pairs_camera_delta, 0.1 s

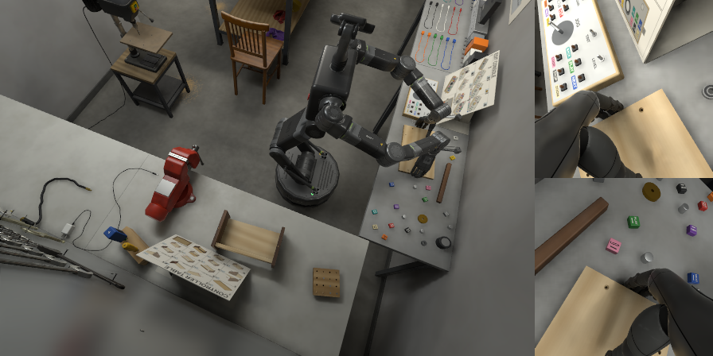R 856 -65 1510, 21 8 98, -33 94 -1, 96, tips 15 -12 123, 21 106 124, 4 107 125, -13 107 122, -28 104 102. L 923 -265 1598, 0 72 69, -20 68 -70, 96, tips 15 12 123, 21 -105 124, 4 -107 125, -13 -107 122, -28 -104 102. Base. Camera 1380, -1 -41 -91

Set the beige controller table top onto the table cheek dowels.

R: position x=+3 y=-9 z=+5 rotation rx=+0.2 ry=+0.1 rz=+0.0 thumb thumb_x=+0 thumb_y=+0 thumb_z=+0 index index_x=+0 index_y=-1 index_z=+0 middle middle_x=+0 middle_y=-1 middle_z=+0 ring ring_x=+0 ring_y=+0 ring_z=+0 little little_x=+0 little_y=+1 little_z=+0 | L: position x=-4 y=+11 z=-4 rotation rx=-0.2 ry=-0.1 rz=+0.0 thumb thumb_x=+0 thumb_y=+0 thumb_z=+1 index index_x=+0 index_y=+0 index_z=+0 middle middle_x=+0 middle_y=+0 middle_z=+0 ring ring_x=+0 ring_y=+0 ring_z=+0 little little_x=+0 little_y=+0 little_z=+0
